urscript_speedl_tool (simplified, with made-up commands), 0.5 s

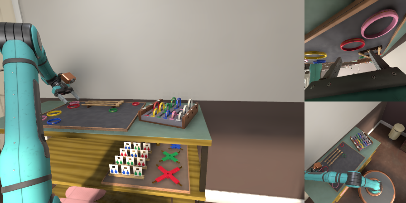R -518 260 1028, 72 62 -33, 42 0 91, 83. Camera 314, -1 27 96, 100 3 0

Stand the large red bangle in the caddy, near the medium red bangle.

speedl(in_tool([0.032, 0.001, 0.024, 0.00, 0.00, 0.00]), a=5)
rq_move(62)
